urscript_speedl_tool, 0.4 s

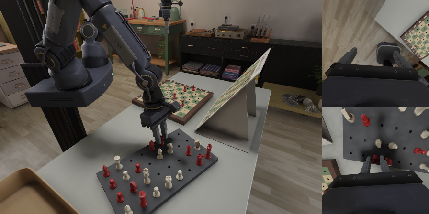R -8 421 447, 14 99 -11, -61 0 -79, 26. L 31 179 1185, 0 100 0, -2 0 -100, 110. Base. Camera 468, -1 55 84, 100 2 0

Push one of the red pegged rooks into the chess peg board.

speedl(in_tool([0.000, 0.002, -0.003, 0.00, 0.00, 0.00]), a=5) # right
rq_move(254) # right
speedl(in_tool([0.000, 0.000, 0.000, 0.00, 0.00, 0.00]), a=5) # left
rq_move(0) # left
set_base([0.000, 0.000, 0.000])
